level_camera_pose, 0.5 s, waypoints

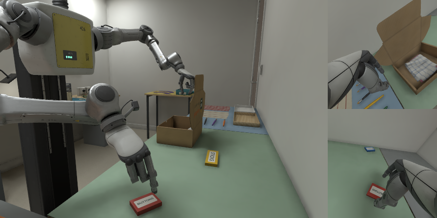R -48 270 449, 22 97 14, 54 0 -84, 50, tips 11 6 134, 16 96 136, 6 47 81, -11 43 71. L 136 120 1166, -7 99 -12, -86 0 51, 16, tips 15 -28 134, 16 -74 135, 7 -47 80, -11 -43 71. Base. Camera 344, 0 19 98, 100 0 0
R488567362522597514554500416050t500500500i500500500m500500500r500500500 L534530542493599488414500551016t500500500i500500500m500500500r500500500 B500500500

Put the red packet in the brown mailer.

R488581361522597514554500416050m500500499 L534530542493599488414500551017i499500500
